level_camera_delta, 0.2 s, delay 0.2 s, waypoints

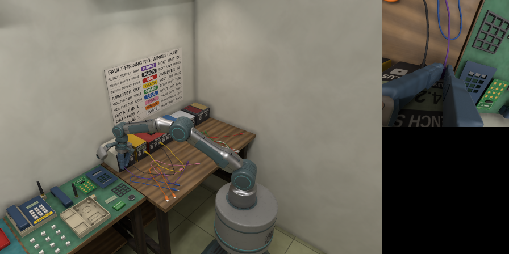R -430 1032 1284, -8 99 -11, -64 -14 -75, 7. Base. Camera 1087, -1 51 86, 100 1 0

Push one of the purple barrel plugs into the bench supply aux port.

R498502501500500500501 B501500500
